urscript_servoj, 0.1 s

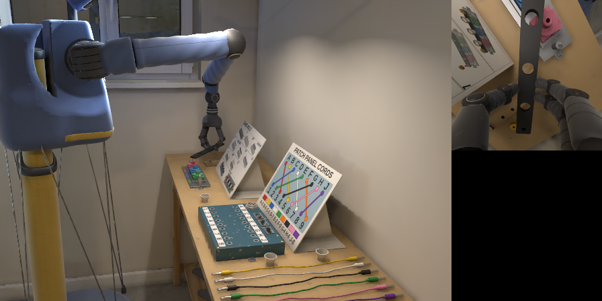R joints 99 12 -117 98 -64 5 50, 726 55 969, 0 -1 -100, -57 82 -1, 28, tips 0 -26 176, 15 24 178, -15 24 178. Torso joints 840. Base. Camera -225 -1920 1566, 45 85 -27, 89 -46 2
servoj([1.7257, 0.2033, -2.0461, 1.7045, -1.1198, 0.0845, 0.8733])
rq_move(208)
set_thumb([0.000, -0.026, 0.176])
set_index([0.015, 0.024, 0.178])
set_middle([-0.015, 0.024, 0.178])
set_torso([0.840])
set_base([0.000, 0.000, 0.0000])

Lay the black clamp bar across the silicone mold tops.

servoj([1.7514, 0.2433, -2.0798, 1.8351, -1.0905, 0.0547, 0.6870])
rq_move(233)
set_thumb([0.000, -0.003, 0.166])
set_index([0.015, 0.007, 0.171])
set_middle([-0.015, 0.004, 0.171])
set_base([0.000, 0.000, 0.0001])
